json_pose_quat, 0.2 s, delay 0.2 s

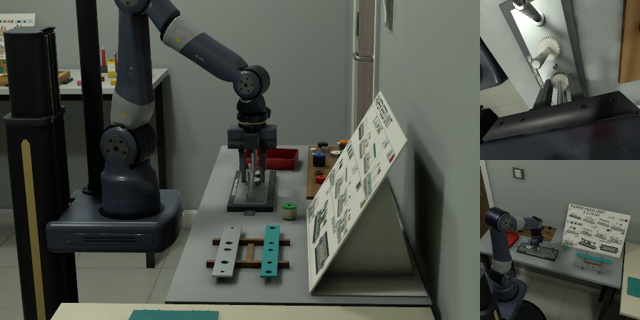R 370 -96 37, 0 0 -100, 100 -1 0, 32. Base. Camera 464 -1880 570, -7 96 -27, 100 6 -2
{"arm": {"position": [0.370, -0.096, 0.037], "rotation": [0.001, -0.710, -0.704, 0.001], "gripper": 0.032}, "base": [0.000, 0.000, 0.000]}

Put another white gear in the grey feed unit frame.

{"arm": {"position": [0.371, -0.096, 0.036], "gripper": 0.045}}
